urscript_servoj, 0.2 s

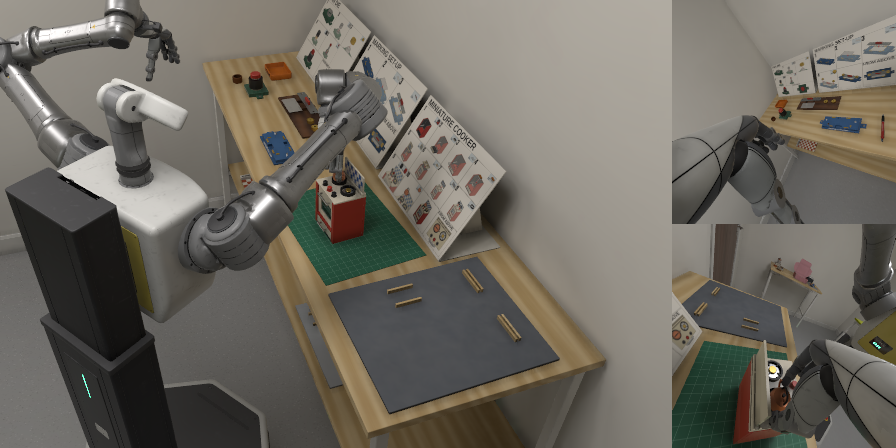R joints 111 32 -117 64 -50 105 10, 606 -116 175, 9 -8 -99, -86 -52 -3, 24, tips 14 23 134, 16 79 136, 7 47 78, -11 44 70. L joints 67 102 -24 137 95 -96 74, 465 381 378, 0 0 -100, -95 -32 0, 104, tips 9 10 133, 25 -112 135, 6 -113 135, -11 -113 131. Torso joints 624. Base. Camera -575 -926 1148, 64 44 -63, 59 -81 3
servoj([1.9353, 0.5609, -2.0360, 1.1247, -0.8713, 1.8374, 0.1812]) # right
rq_move(196) # right
set_thumb([0.014, 0.023, 0.134]) # right
set_index([0.016, 0.079, 0.136]) # right
set_middle([0.007, 0.047, 0.078]) # right
set_ring([-0.011, 0.044, 0.070]) # right
servoj([1.1618, 1.7798, -0.4175, 2.3846, 1.6493, -1.6790, 1.2967]) # left
rq_move(0) # left
set_thumb([0.009, 0.010, 0.133]) # left
set_index([0.025, -0.112, 0.135]) # left
set_middle([0.006, -0.113, 0.135]) # left
set_ring([-0.011, -0.113, 0.131]) # left
set_torso([0.624])
set_base([0.000, 0.000, 0.0000])

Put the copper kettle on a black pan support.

servoj([1.9602, 0.5679, -2.0260, 1.1220, -0.8624, 1.8676, 0.1808]) # right
set_index([0.016, 0.080, 0.136]) # right
set_middle([0.007, 0.047, 0.079]) # right
servoj([1.1614, 1.7807, -0.4172, 2.3849, 1.6496, -1.6782, 1.2966]) # left
set_base([0.000, 0.000, 0.0004])
